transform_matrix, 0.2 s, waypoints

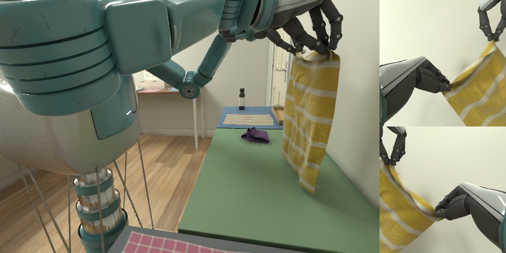R 649 -44 1146, 64 20 -75, 70 25 67, 0, tips 15 38 126, 22 48 125, 3 47 125. L 646 163 1147, 63 -20 -75, -71 26 -66, 0, tips 14 -37 126, 20 -49 125, 5 -48 126. Base. Camera 493 -528 1132, -24 92 -30, 97 24 -6
right matrix: -0.316 0.703 0.637 0.649 0.949 0.247 0.197 -0.044 -0.019 0.667 -0.745 1.146; gripper: 0.000; thumb: 0.015 0.038 0.126; index: 0.022 0.048 0.125; middle: 0.003 0.047 0.125
left matrix: -0.322 -0.707 0.630 0.646 -0.947 0.255 -0.197 0.163 -0.022 -0.660 -0.751 1.147; gripper: 0.000; thumb: 0.014 -0.037 0.126; index: 0.020 -0.049 0.125; middle: 0.005 -0.048 0.126
base: 0.000 0.000 0.000

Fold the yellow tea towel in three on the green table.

right matrix: -0.265 0.681 0.682 0.656 0.964 0.185 0.190 -0.037 0.003 0.708 -0.706 1.165; thumb: 0.017 0.056 0.119; index: 0.020 0.039 0.121; middle: 0.004 0.043 0.123
left matrix: -0.263 -0.694 0.670 0.656 -0.965 0.188 -0.183 0.174 0.001 -0.695 -0.719 1.165; thumb: 0.016 -0.056 0.120; index: 0.021 -0.042 0.122; middle: 0.005 -0.043 0.123
